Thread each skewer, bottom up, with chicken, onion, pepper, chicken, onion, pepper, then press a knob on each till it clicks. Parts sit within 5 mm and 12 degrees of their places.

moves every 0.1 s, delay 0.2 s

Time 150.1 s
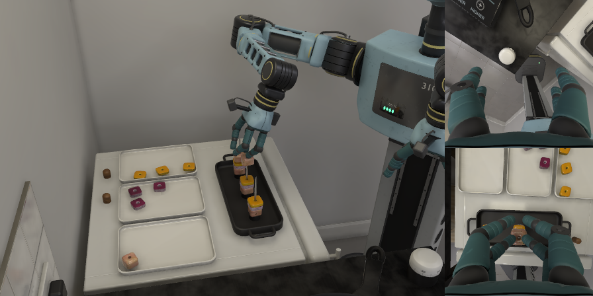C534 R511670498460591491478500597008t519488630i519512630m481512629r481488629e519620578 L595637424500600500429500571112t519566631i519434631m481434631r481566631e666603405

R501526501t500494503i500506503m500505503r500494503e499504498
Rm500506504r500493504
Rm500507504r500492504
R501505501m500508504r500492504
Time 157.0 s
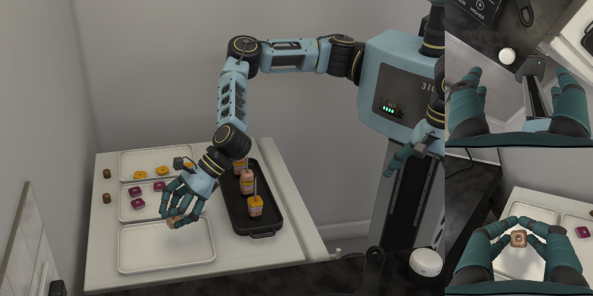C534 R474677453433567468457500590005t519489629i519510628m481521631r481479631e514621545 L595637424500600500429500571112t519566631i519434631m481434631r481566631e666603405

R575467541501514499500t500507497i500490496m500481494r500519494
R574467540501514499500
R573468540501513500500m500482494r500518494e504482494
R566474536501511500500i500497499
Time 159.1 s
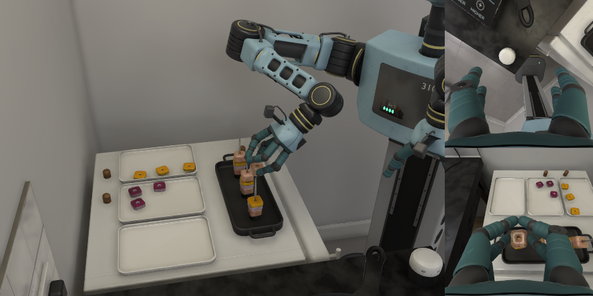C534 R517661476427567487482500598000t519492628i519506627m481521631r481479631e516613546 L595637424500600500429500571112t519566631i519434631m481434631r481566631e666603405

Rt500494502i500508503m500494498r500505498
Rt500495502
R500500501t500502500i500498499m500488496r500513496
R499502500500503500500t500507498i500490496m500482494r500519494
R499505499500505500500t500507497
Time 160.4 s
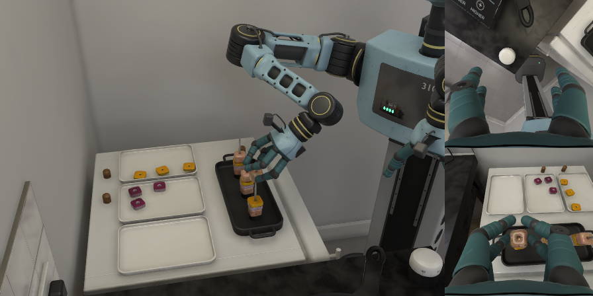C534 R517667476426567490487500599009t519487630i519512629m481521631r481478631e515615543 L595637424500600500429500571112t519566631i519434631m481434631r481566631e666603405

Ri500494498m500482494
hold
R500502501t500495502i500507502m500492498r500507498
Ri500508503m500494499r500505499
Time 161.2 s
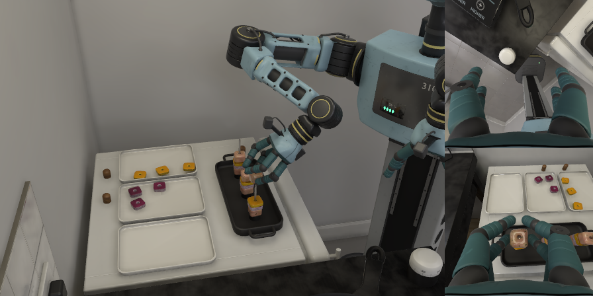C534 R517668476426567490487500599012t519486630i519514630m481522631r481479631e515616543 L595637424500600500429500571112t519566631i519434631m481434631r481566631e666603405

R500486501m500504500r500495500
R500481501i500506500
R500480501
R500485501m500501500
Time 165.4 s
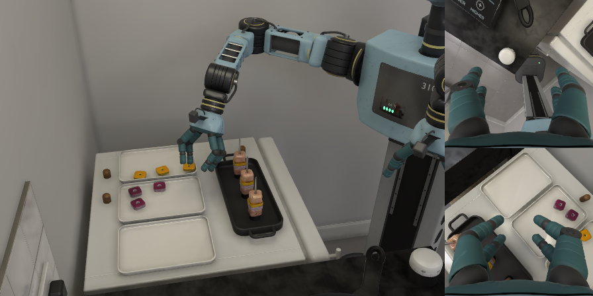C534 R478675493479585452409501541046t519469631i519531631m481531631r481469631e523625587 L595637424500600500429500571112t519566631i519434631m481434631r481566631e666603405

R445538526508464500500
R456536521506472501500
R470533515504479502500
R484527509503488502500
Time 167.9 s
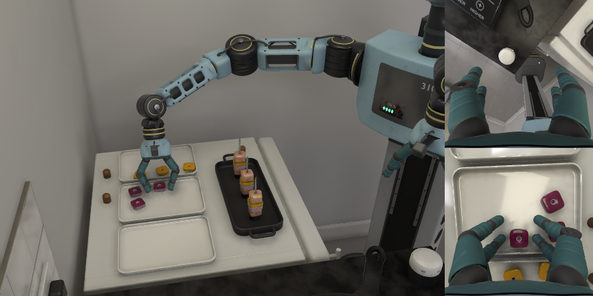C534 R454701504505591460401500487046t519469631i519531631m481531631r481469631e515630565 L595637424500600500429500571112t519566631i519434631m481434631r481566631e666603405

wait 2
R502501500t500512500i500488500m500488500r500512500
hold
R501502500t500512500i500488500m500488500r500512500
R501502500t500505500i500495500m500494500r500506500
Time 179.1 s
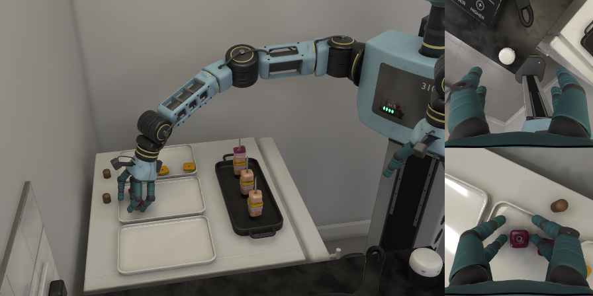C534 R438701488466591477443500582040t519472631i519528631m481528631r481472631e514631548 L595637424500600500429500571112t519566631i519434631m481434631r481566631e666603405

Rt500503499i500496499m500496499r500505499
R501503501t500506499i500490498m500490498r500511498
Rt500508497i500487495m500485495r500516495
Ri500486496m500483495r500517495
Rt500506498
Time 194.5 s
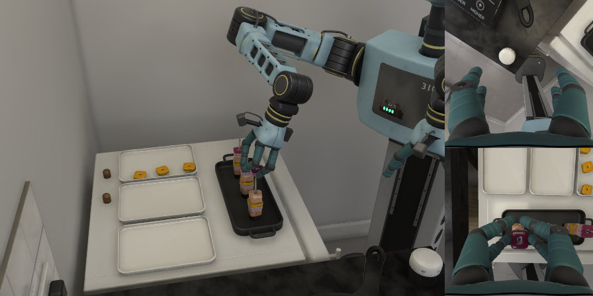C534 R516665476460591492481500598006t519487628i519509627m481523630r481479630e517606554 L595637424500600500429500571112t519566631i519434631m481434631r481566631e666603405

hold
hold
hold
hold
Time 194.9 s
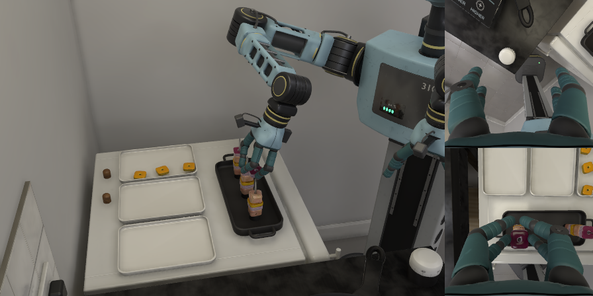C534 R515665475460591493482500598006t519487628i519509627m481523630r481479630e517606553 L595637424500600500429500571112t519566631i519434631m481434631r481566631e666603405

R501501500
R500503499500499501500
R500507499
R500509500
R501511501
R501511501
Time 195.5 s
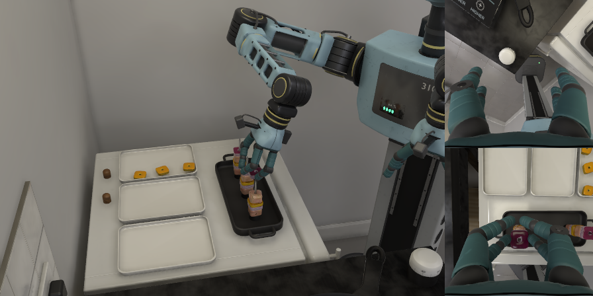C534 R515667475460591493481500598006t519487628i519509627m481523630r481479630e517607552 L595637424500600500429500571112t519566631i519434631m481434631r481566631e666603405

R501511501
R501510501
hold
hold
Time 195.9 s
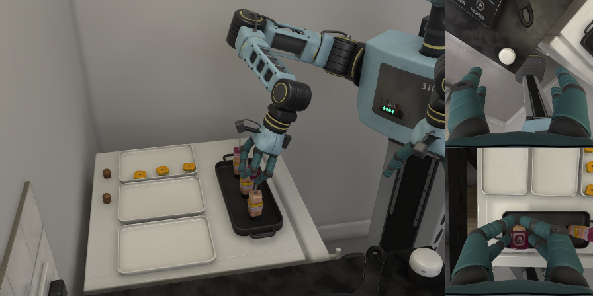C534 R515670475459591492481500598006t519487628i519509627m481523630r481479630e516608552 L595637424500600500429500571112t519566631i519434631m481434631r481566631e666603405

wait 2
Rt500499500i500501500m500487496r500511497
R500500501t500494501i500508502m500493498r500505499
R500494501t500488502i500515503m500501500r500497500
R501488501t500487503i500517504m500504501r500494501
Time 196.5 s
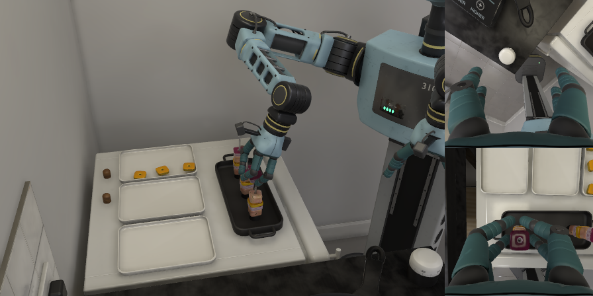C534 R515671475459591492481500598007t519486628i519509627m481524630r481479630e516608552 L595637424500600500429500571112t519566631i519434631m481434631r481566631e666603405

R501482501t500491502r500494501
R501479501m500503501
R501483501m500501500r500498500
hold
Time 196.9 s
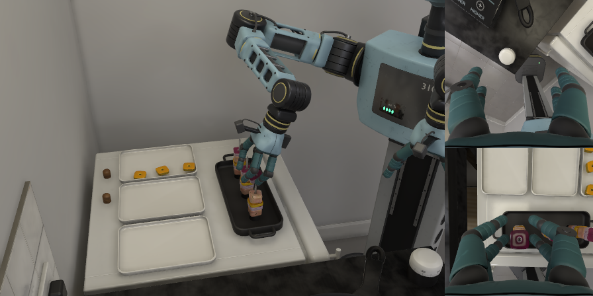C534 R515667475459591492481500598037t519473631i519526631m481527631r481473631e517607553 L595637424500600500429500571112t519566631i519434631m481434631r481566631e666603405

hold
hold
R501499501
hold
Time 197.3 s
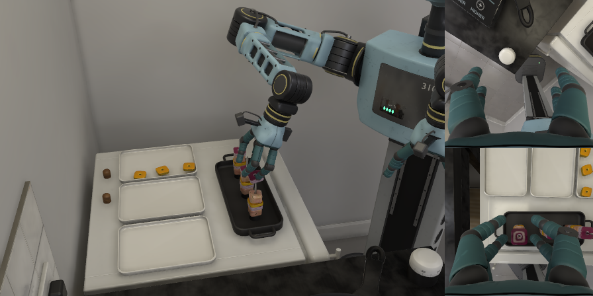C534 R515664475459591492481500598039t519472631i519527631m481527631r481472631e517606553 L595637424500600500429500571112t519566631i519434631m481434631r481566631e666603405

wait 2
R501501501t500513500i500488500m500488500r500511500e501497499
R501502501r500512500
R501504501t500509500i500488500m500488500r500512500
R501505501t500505500m500495500r500505500
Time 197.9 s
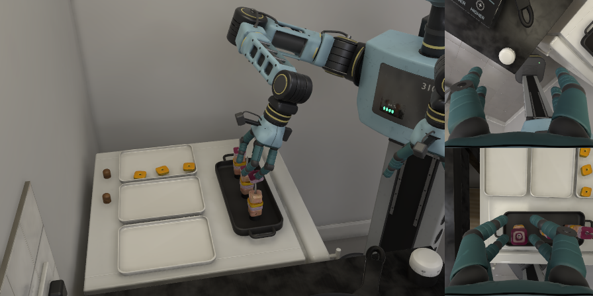C534 R515664475459591492481500598022t519482632i519520631m481520631r481479631e517606553 L595637424500600500429500571112t519566631i519434631m481434631r481566631e666603405

R501509500t500502500i500498500m500499500r500501500
R500515500t500506498i500494498m500494498r500505498
R500525501t500501500i500499500m500498500r500502500
R500535501
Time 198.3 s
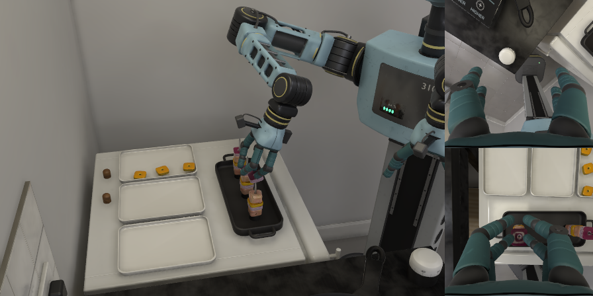C534 R515666475459591492481500598010t519487631i519513631m481515631r481485630e517606553 L595637424500600500429500571112t519566631i519434631m481434631r481566631e666603405

R500538501r500501501
R500534501t500499500i500501500r500502501
R499524501i500501500m500498500
hold
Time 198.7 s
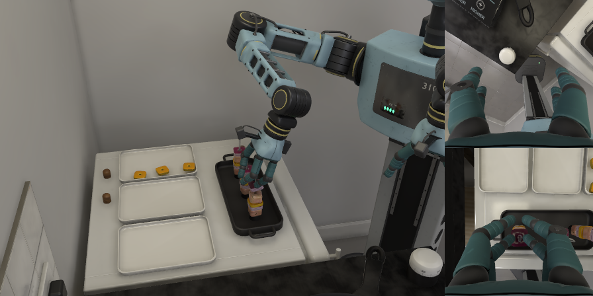C534 R515675475459591493481500598010t519487631i519513631m481515631r481486631e516610551 L595637424500600500429500571112t519566631i519434631m481434631r481566631e666603405

hold
R499506501m500498500r500502500
Rr500503500
Rm500498501
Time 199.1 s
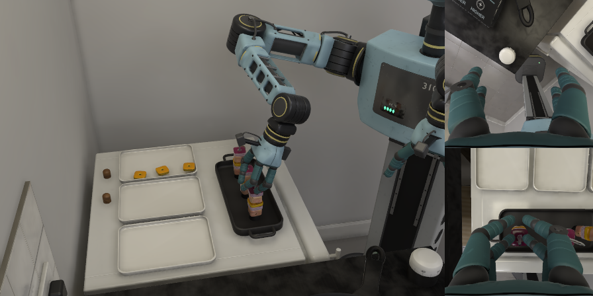C534 R515678475460591493481499598011t519487631i519513631m481514631r481485632e516611551 L595637424500600500429500571112t519566631i519434631m481434631r481566631e666603405

R499505501t500494500i500506500m500504501r500497500
R499501501t500482500i500518500m500518501r500483499
R499496501m500522501r500479499
R499486502499502500500m500525501r500480499
R497475504499504500500m500513500r500493500
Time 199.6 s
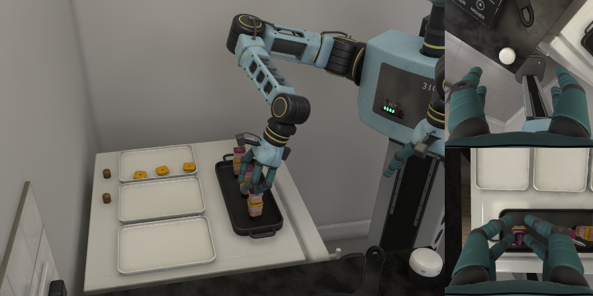C534 R515678475460591493481499598032t519475632i519523632m481518630r481478632e516611551 L595637424500600500429500571112t519566631i519434631m481434631r481566631e666603405

R487464513499510500500m500501500r500500499
R474461524500517500500m500496500r500503500e503489521
R458472536500524501500e502496530
R447488545500529500500e502502532
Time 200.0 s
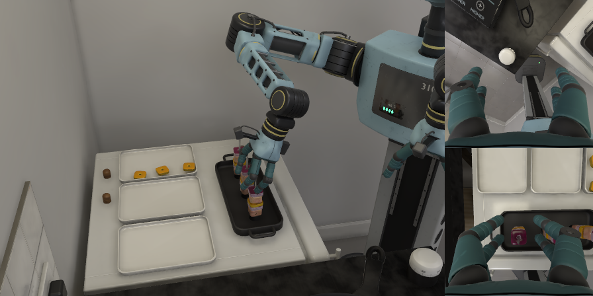C534 R513670477459591494486500599046t519469631i519531631m481535631r481467631e516608555 L595637424500600500429500571112t519566631i519434631m481434631r481566631e666603405

R441506551500533500500
R439516553500535500500
R440524553501537501500
R442529552501538501500
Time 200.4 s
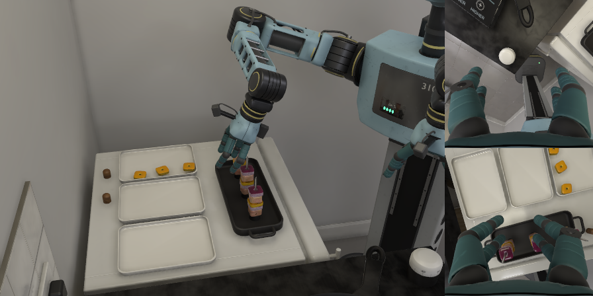C534 R497667491460591506517501599047t519469631i519531631m481532631r481468631e517610565 L595637424500600500429500571112t519566631i519434631m481434631r481566631e666603405

R443531551501538501500
R443532551501538501500
R443532551501537501500e498511499
R443532551500535501500
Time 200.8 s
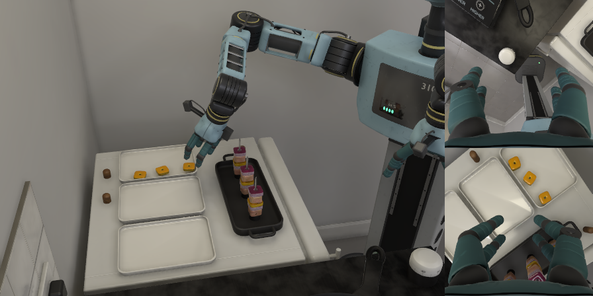C534 R479675507466592521554500584047t519469631i519531631m481532631r481468631e517616569 L595637424500600500429500571112t519566631i519434631m481434631r481566631e666603405

R445532549500532501500
R449533545500528502500
R459532537501522502500
R470530527501516502500
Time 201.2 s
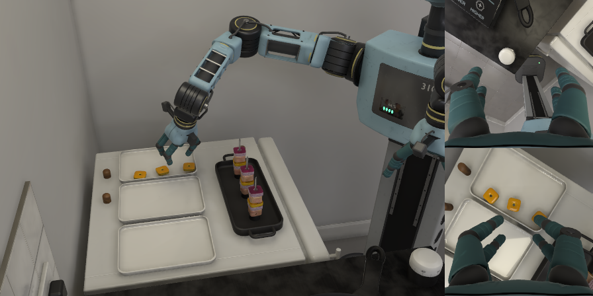C534 R462685523477592532581500559047t519469631i519531631m481532631r481468631e516619567 L595637424500600500429500571112t519566631i519434631m481434631r481566631e666603405

R483524516
R492518508500505501500
R498511503
hold
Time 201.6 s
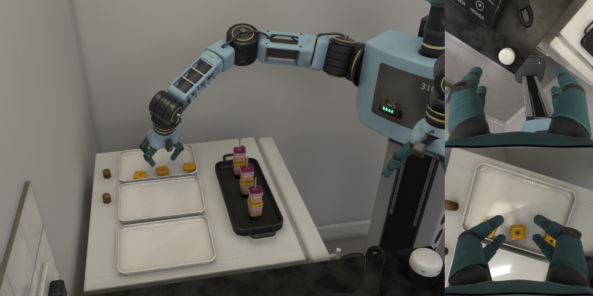C534 R452694531482591537590500544047t519469631i519531631m481532631r481468631e515623563 L595637424500600500429500571112t519566631i519434631m481434631r481566631e666603405

hold
hold
hold
R502504500500499500500
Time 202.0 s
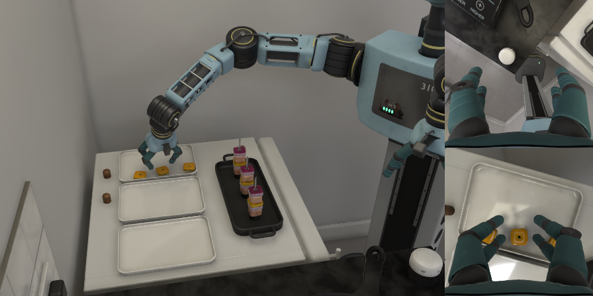C534 R452697532482591537590500543047t519469631i519531631m481532631r481468631e514624563 L595637424500600500429500571112t519566631i519434631m481434631r481566631e666603405

R503509499
R503512499
R502511499
hold
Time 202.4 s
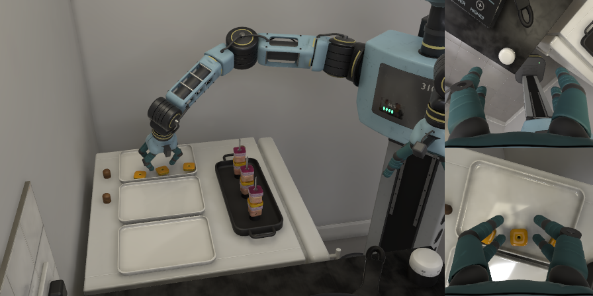C534 R452699531482591537590500543047t519469631i519531631m481532631r481468631e514625562 L595637424500600500429500571112t519566631i519434631m481434631r481566631e666603405

R502504500
hold
hold
R501500500
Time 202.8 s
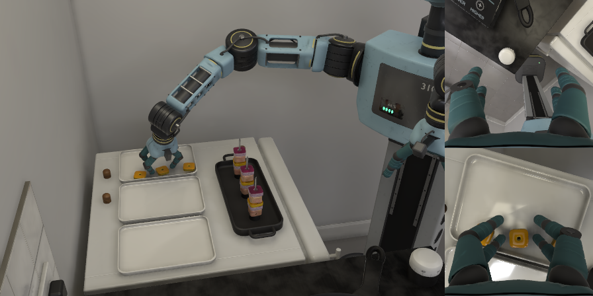C534 R452701531482591537590500543047t519469631i519531631m481532631r481468631e514625562 L595637424500600500429500571112t519566631i519434631m481434631r481566631e666603405

hold
Rt500506500i500494500m500494500r500506500
R501501500t500512500i500488500m500488500r500512500
R501502500t500512500i500488500m500488500r500512500
Rt500506500i500494500m500488500r500510500
Rt500505500i500494500m500499500r500499500
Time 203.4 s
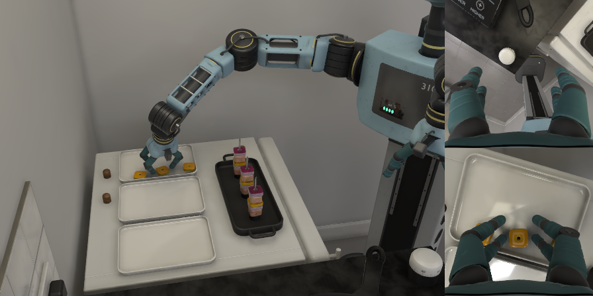C534 R452701531482591537590500543031t519477631i519524631m481526631r481475631e514625562 L595637424500600500429500571112t519566631i519434631m481434631r481566631e666603405

Rt500503499i500496498m500494498r500505498
Rt500505498i500491497m500489497r500510497
Rt500507497i500488495m500483495r500516495
Rt500507497i500489496m500483495r500516495
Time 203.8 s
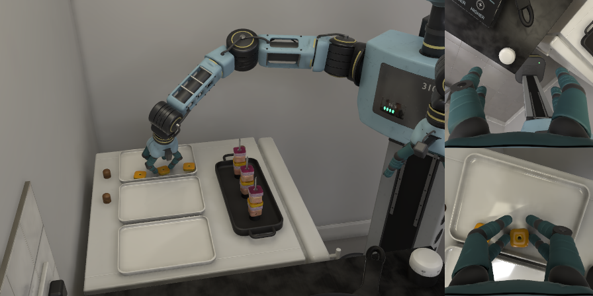C534 R453701531482591536590500543018t519483631i519517630m481525631r481477631e514625562 L595637424500600500429500571112t519566631i519434631m481434631r481566631e666603405

R501501501t500504498i500493497
R502493501i500497499
R506482500
R518467499500502501500
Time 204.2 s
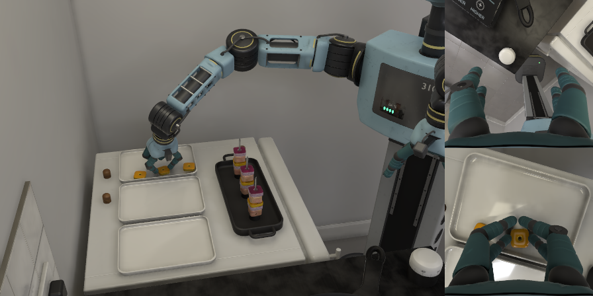C534 R453701531482591536590500543000t519490628i519506626m481524631r481479631e514625562 L595637424500600500429500571112t519566631i519434631m481434631r481566631e666603405

R533454497500505500500
R549448496500507500500e507482527
R560446495501509500500e508483526
R565447494501509500500e508485523
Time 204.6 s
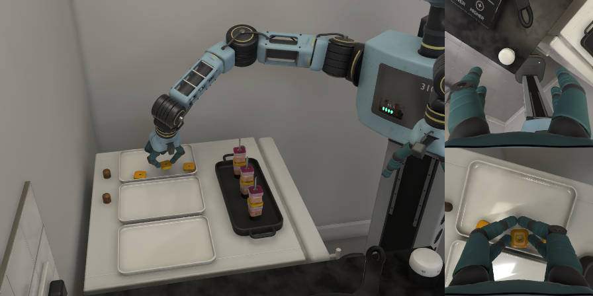C534 R458691530483591537591501541000t519490628i519506626m481523631r481479631e516621569 L595637424500600500429500571112t519566631i519434631m481434631r481566631e666603405

R568449494501510499500
R569450494501511499500
R571452494501511499500
R573460494501510499500
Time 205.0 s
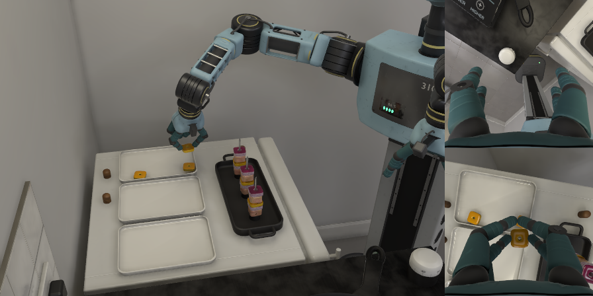C534 R478675528486591538595501532000t519490628i519506626m481523631r481479631e519617577 L595637424500600500429500571112t519566631i519434631m481434631r481566631e666603405

R573469494501509499500
R564484495501507499500
R552496496501506498500
R534505497
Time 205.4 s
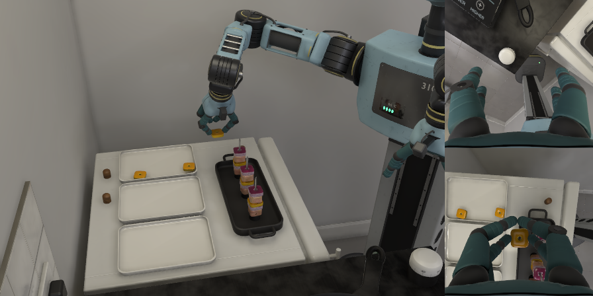C534 R499663525489591539597502523000t519490628i519506626m481523631r481479631e520616579 L595637424500600500429500571112t519566631i519434631m481434631r481566631e666603405

R519509499
R509507500
R504504500
hold
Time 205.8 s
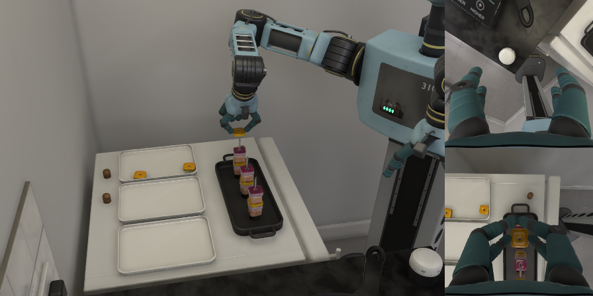C534 R510664524492591540598501519000t519490628i519506626m481523631r481479631e520616578 L595637424500600500429500571112t519566631i519434631m481434631r481566631e666603405

hold
hold
R499502500499498500500
R498504499499497500500
R498507499
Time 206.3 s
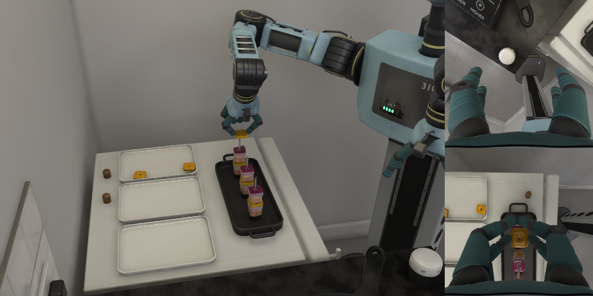C534 R510665524493591540598500519000t519490628i519506626m481523631r481479631e520616578 L595637424500600500429500571112t519566631i519434631m481434631r481566631e666603405

R500509500
R501510500500499500500
R501511500e500498500
R501510500e500498500
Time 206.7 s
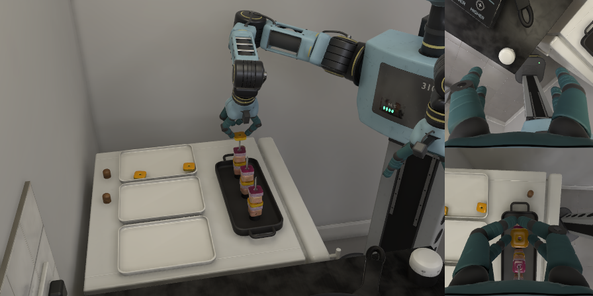C534 R510668524492591540598500521000t519490628i519506626m481523631r481479631e520617578 L595637424500600500429500571112t519566631i519434631m481434631r481566631e666603405

R501509501
R501508501
hold
hold
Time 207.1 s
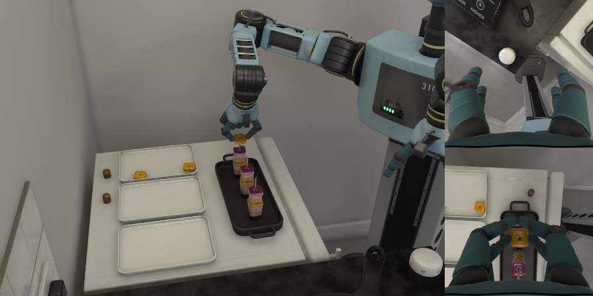C534 R510670524491592539598500521000t519490628i519506626m481523631r481479631e520616578 L595637424500600500429500571112t519566631i519434631m481434631r481566631e666603405

hold
hold
R501500501i500501500r500514495
R501498501t500496502i500506502m500489497r500509497
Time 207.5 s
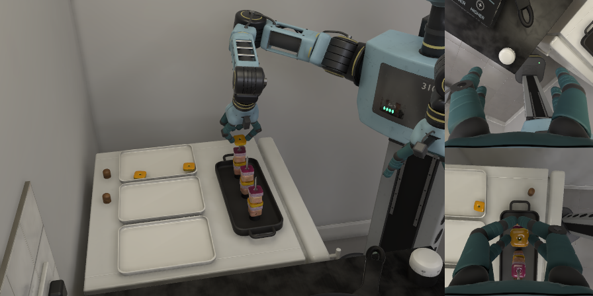C534 R510671524491592539598500522000t519490628i519506626m481523631r481479631e520616578 L595637424500600500429500571112t519566631i519434631m481434631r481566631e666603405

R501495501t500488503i500515504m500498499r500500499
R501491502t500483503i500520504m500504500r500494500
R501488502i500517503m500505500r500493500
R502486502
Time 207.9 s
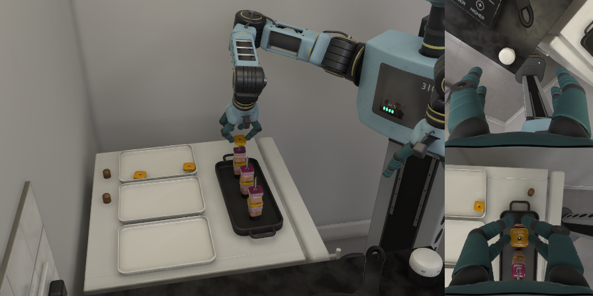C534 R510670524491591539598500522022t519479630i519518630m481525631r481477631e520616579 L595637424500600500429500571112t519566631i519434631m481434631r481566631e666603405

R502489502t500497500
Rr500499500
hold
hold
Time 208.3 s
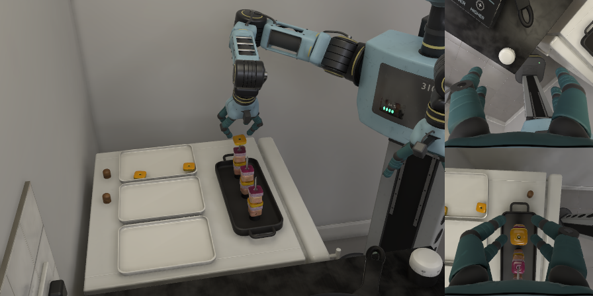C534 R510666524491591539598500522039t519472631i519528631m481528631r481472631e520616579 L595637424500600500429500571112t519566631i519434631m481434631r481566631e666603405

hold
R501501500t500512500i500488500m500489500r500511500
R501502500
R501504500t500512500i500488500m500488500r500511500
R501505500t500505500i500495500m500495500r500504500
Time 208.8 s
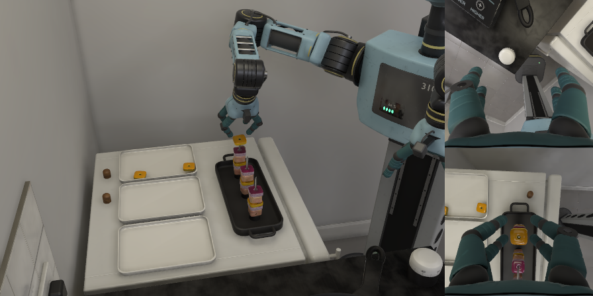C534 R510667524491591540598500522024t519480631i519520631m481521631r481479631e520616579 L595637424500600500429500571112t519566631i519434631m481434631r481566631e666603405

R502512501t500503500i500496500m500496500r500504500
R502519501i500497499r500502499
R502525501t500505498i500493497m500493498r500507498
R501528500t500507497i500489496m500488496r500512496
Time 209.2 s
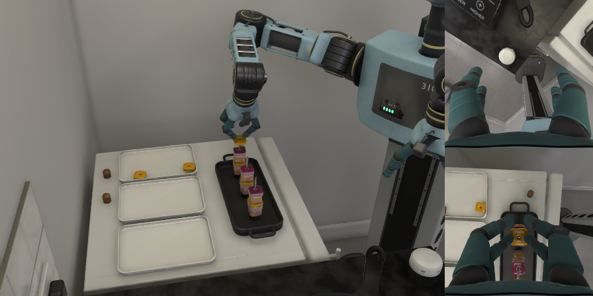C534 R510669524491591540598500521012t519486631i519514631m481516631r481483631e520616579 L595637424500600500429500571112t519566631i519434631m481434631r481566631e666603405

R501523500t500507497i500489496m500487495r500513496
hold
Ri500496498
Rt500494503i500508504m500498501r500503501
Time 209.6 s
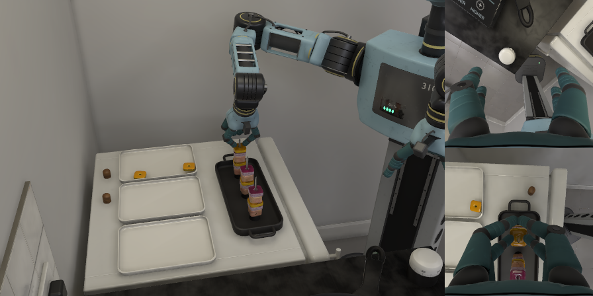C534 R510676524491591540598500521000t519492628i519505628m481515631r481483631e519618579 L595637424500600500429500571112t519566631i519434631m481434631r481566631e666603405

Rr500504501
Ri500507503r500505500
R500504501t500492501i500510501m500505501r500499500
R500501501t500485500i500516500m500515500r500489499
